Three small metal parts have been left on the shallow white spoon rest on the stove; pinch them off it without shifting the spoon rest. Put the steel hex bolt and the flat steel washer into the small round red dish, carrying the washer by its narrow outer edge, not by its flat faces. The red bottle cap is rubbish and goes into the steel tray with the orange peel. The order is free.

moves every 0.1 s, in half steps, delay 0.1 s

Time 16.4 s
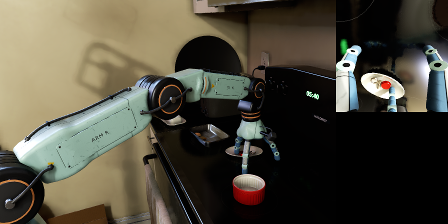C519 R562624473505600501400505504142t500418647i571541647m429541646e491549420

R504500500
R504502500
hold
R502498501
R502498501
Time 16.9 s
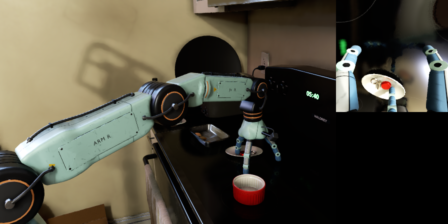C519 R563624472504600500400504504142t500418647i571541647m429541646e491552420

hold
R503500499
R502498501m499500500
R502498501
hold
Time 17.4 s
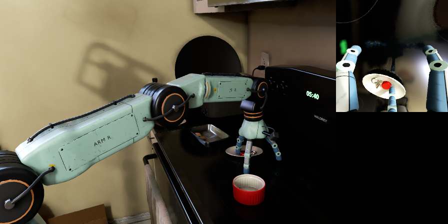C519 R563624472504600500400504504142t500418647i571541647m429541646e492553420

hold
hold
R500498500501500498500
R498496499500500496500
R498496499500500494500
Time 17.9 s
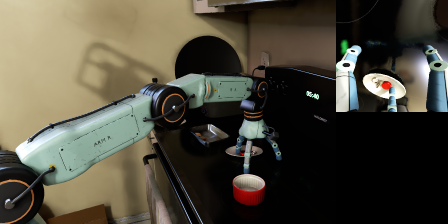C519 R563624473504600501400504504142t500418647i571541647m428542646e491553420

R500496500501500492500
R500496500500500489500
R497494501499500487500
R497492501499500487500
R497492501500500487500
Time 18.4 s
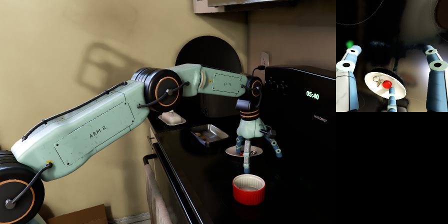C519 R563622473514599500401514504142t500418647i571541647m428541646e487540420

R498494499499500485500
R496494499499500485500
R496492500499500485500
R496492500500500483500
R496494499500500483500
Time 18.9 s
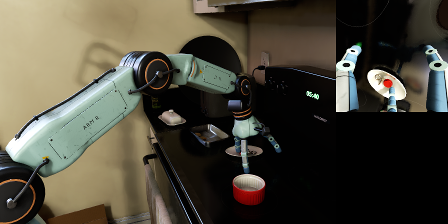C519 R563620472526596500404526504142t500418647i571541647m428541646e483532420

R496494499499500485500
R497492501497500484500
R496492500498500482500
R496492500500500483500
R496494500499500485500
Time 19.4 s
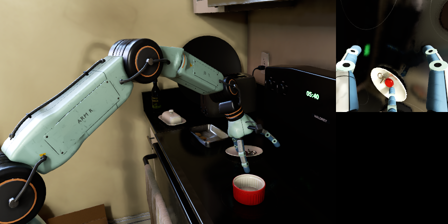C519 R562618472541591499409541503142t500418647i571541647m428541646e478524421

R496494500499502485500
R496494500499500485500
R498494499499500485500
R498494499499500487500
R497494501500500489500
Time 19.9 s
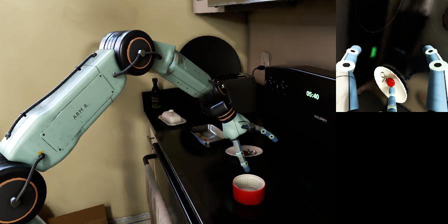C519 R562616472554584499416554504142t500418647i571541647m428541646e474520421

R496494500500500489500
R497494501500500489500
R500494500500500489500
R500494500499500491500
R500496500500500494500
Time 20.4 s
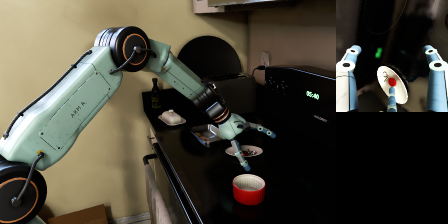C519 R561614473563578499422563503142t500418647i571541647m428541646e471518422

R502496501500500496500
R503496499
R504496500
R504496500
R503496499
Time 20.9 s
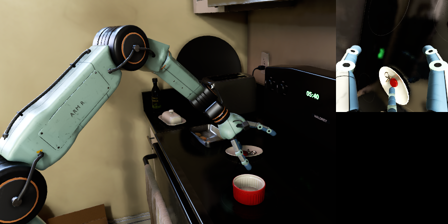C519 R562613473565576499424565503142t500418647i571541647m428541646e471518421

R502498501
R502498501
hold
hold
hold
R500504500500500506500
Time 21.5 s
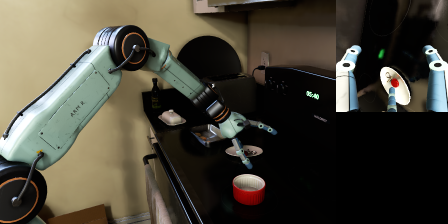C519 R562613473565576499424565503142t500418647i571541647m428541646e471518421

R500506500500500513500
R500508500501500520500
R500508500501500526500
R500512500501500530500
R499516502501500530500
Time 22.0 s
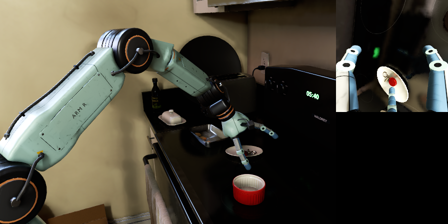C519 R562615472551586499414551503142t500418647i571541647m428541646e475521421

R499520502501500532500
R499520504503500533500
R499518502502500529500
R502518501502500524500
R502516501502500518500
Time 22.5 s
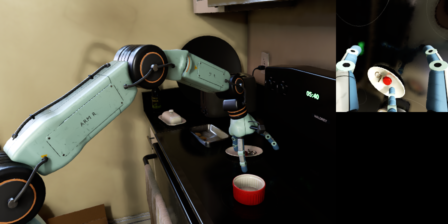C519 R561620473527596500404527504142t500418647i571541647m428541646e481530421

R503512499501500513500
R503508499499500508500
R502506501500500504500
R502504501
R504502500500500500500
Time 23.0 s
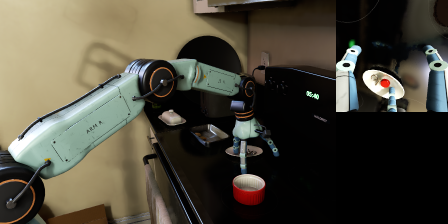C519 R561623473516599500401516504142t500418647i571541647m428541646e486538421

hold
R504500500
hold
hold
hold
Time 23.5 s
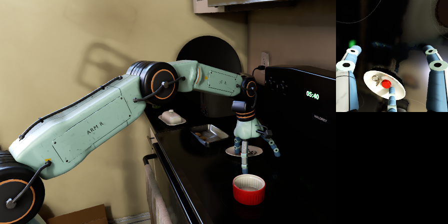C519 R562623473516599500401516504142t500418647i571541647m428541646e486539421

hold
R503500499
hold
R502500501
R502500501
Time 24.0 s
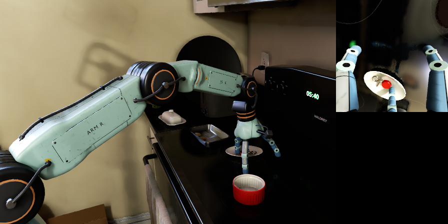C519 R563623473516599500401516504142t500418647i571541647m428541646e486539421

R502500501
hold
R502498501
R503496499
R503494499
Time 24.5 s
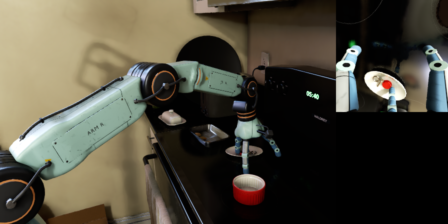C519 R563623473516599500401516504142t500418647i571541647m428542646e487540421

Rm501499501
R500496500
R502496501
R502496501
R503498499m501499500
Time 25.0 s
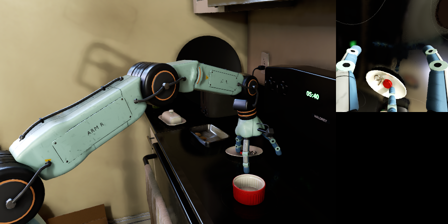C519 R563622473516599500401516504142t500418647i571541647m429542647e487540421

R503496499
R503496499
R502496501m500499500
hold
hold
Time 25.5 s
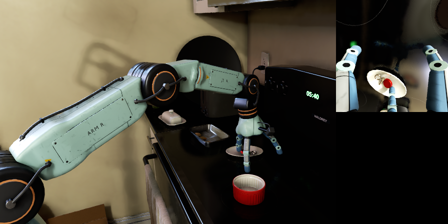C519 R564621473516599500401516504142t500418647i571541647m430541647e487540420

hold
hold
R503498499
Rm499499500
R503496499
hold
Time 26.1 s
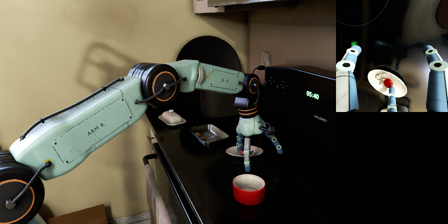C519 R564620473516599500401516504142t500418647i571541647m429541647e487540420

R502496501
R502496501
Rm501500500
R503496499
hold
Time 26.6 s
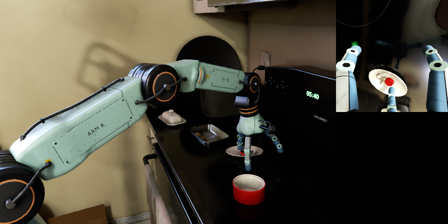C519 R565619473516599500401516504142t500418647i571541647m429540647e487540420

R502496501m500501500
R502496501
hold
R503498499
hold
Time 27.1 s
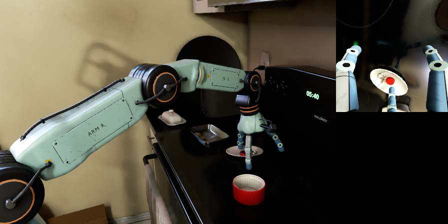C519 R565618473516599500401516504142t500418647i571541647m429541646e487541420

hold
hold
R495502502
R489504502
R487508501
R487512501
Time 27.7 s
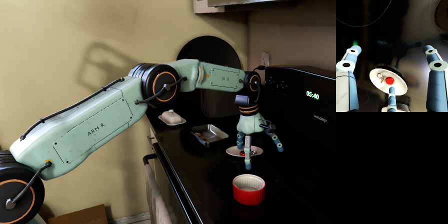C519 R564619473516599500401516504142t500418647i571541647m429541646e487539420

R489516500
R494514500
R498512499
R500510500
R502506501
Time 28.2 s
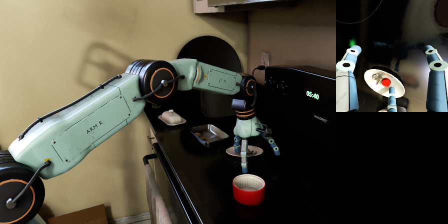C519 R562622473516599500401516504142t500418647i571541647m429541646e486539421

R502504501
R503502499
hold
R503500499
hold
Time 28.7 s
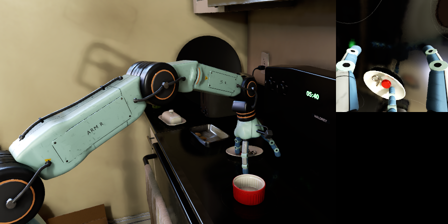C519 R563623473516599500401516504142t500418647i571541647m429541646e486539421

hold
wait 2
R499498502499500497500
R499498502500500496500
R500498500500500496500
R501500498500500496500
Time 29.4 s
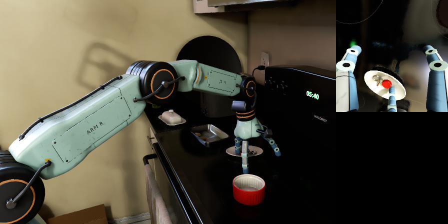C519 R563623473518598500402518504142t500418647i571541647m429541646e486538421

R502498501500500494500
R500498500500500494500
R500498500500500496500
R500498500500500496500m500499500
R499498502500500494500
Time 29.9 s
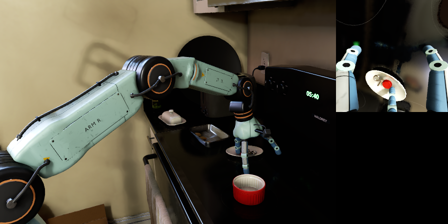C519 R563622473523597500403523504142t500418647i571541647m429542646e484535421

R500498500500500494500
R498498499500500496500
R498498499498500495500
R500498500498500495500
R500498500500500496500
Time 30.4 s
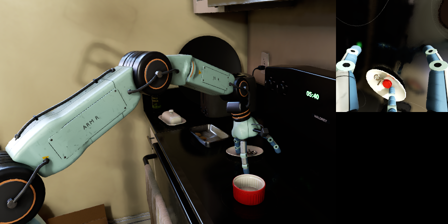C519 R563622473527596499404527503142t500418647i571541647m429541646e483533421

R498498499500500494500
R498496499
R497498501500500496500
R499500502500500496500
R499498502500500494500
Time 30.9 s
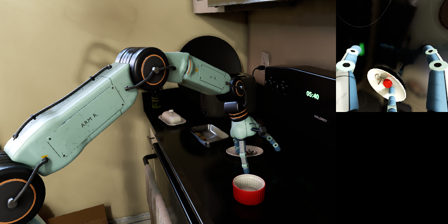C519 R563621473532595499405532503142t500418647i571541647m429541646e481530421

R498498499500500494500
R498496499500500496500
R498498499500500496500
R498498499498502495500
R498498499498500493500
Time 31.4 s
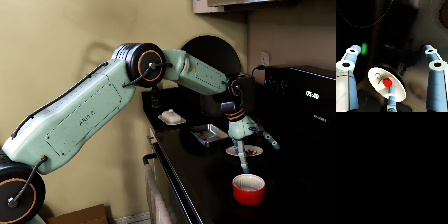C519 R562620473537593499407537503142t500418647i571541647m429541646e479527421

R498498499500500494500
R500498500500500496500
R499498502500500496500
R497498501500500496500
R497496501500500494500
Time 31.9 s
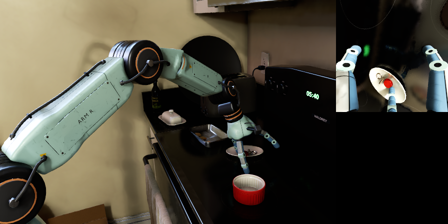C519 R562620473541591498409541503142t500418647i571541647m429541646e478526421

R498498499500500494500
R498500499500500496500
R499498502500500496500
R498498499500500496500
R498498499500500496500
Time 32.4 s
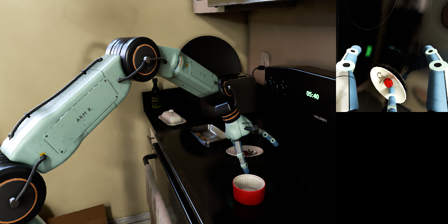C519 R562619473546589498411546503142t500418647i571541647m429541646e476524422

R500498500500500494500
R498498499500500494500
R498498499498500495500
R497498501498500495500
R497500501500500496500
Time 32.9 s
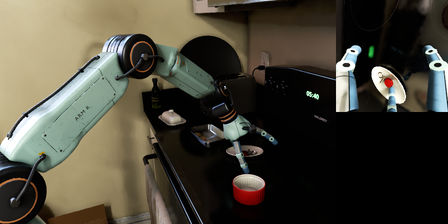C519 R562618473550587498413550503142t500418647i571541647m429541646e475523422

R498498499500500496500
R498498499500500494500
R497498501500500494500
R497498501500500496500
R500498500500500496500
